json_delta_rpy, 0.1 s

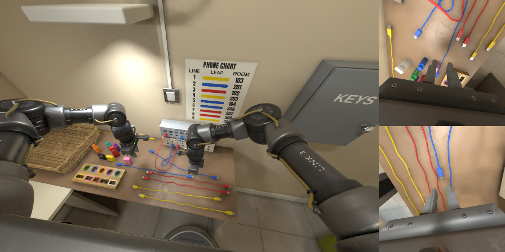R 443 22 898, 0 0 -100, 100 -5 0, 22. L 477 358 958, 5 6 -100, -100 -7 -5, 24. Base. Camera 131 10 1572, 69 9 -72, 12 -99 0

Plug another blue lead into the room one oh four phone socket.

{"right": {"position": {"x": -0.1, "y": 0.1, "z": -6.3}}, "left": {"position": {"x": -3.4, "y": 11.5, "z": -14.7}, "rotation": {"roll": 2.4, "pitch": 0.9, "yaw": -1.8}}}
